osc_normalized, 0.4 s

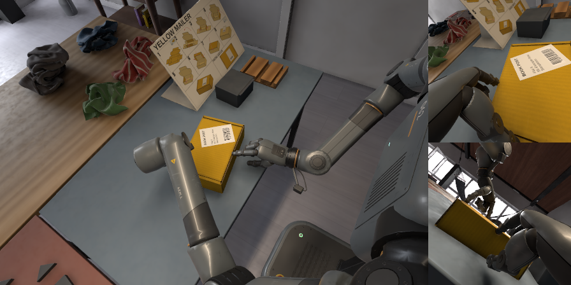R 433 -61 47, 69 14 -71, 69 15 71, 27, tips 21 25 124, 28 92 127, 6 44 75, -13 40 67. L 589 59 75, -29 -13 -95, -76 63 15, 71, tips 17 12 121, 29 -108 123, 6 -43 75, -13 -41 67. Base. Camera 230 311 794, 37 -41 -83, -83 -55 -10

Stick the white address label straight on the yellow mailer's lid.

[0.000, 0.000, 0.011, 0.000, 0.000, 0.000, 0.35, 0.000, 0.000, 0.000, 0.000, 0.000, 0.000, 0.000, 0.000, 0.000, 0.000, 0.000, 0.000, 0.000, 0.000, 0.000, 0.000, 0.000, 0.000, -0.17, -0.007, -0.004, 0.001, 0.000, 0.000, 0.000, 0.000, 0.000, 0.000, 0.000, 0.000, 0.000, 0.000, 0.000, 0.000]
